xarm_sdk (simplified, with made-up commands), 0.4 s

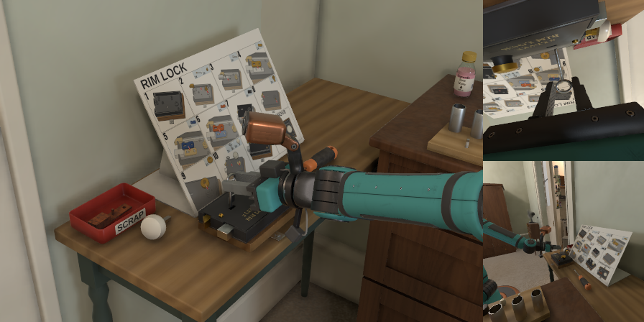R 706 114 114, 84 48 -26, -50 87 0, 29. Base. Camera -200 497 725, 79 -35 -50, -40 -92 1
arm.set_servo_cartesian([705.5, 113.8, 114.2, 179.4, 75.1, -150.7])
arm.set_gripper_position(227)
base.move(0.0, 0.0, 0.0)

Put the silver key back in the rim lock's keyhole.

arm.set_servo_cartesian([706.6, 113.9, 106.8, 179.4, 75.1, -150.7])
arm.set_gripper_position(2)
base.move(0.0, 0.1, 0.0)
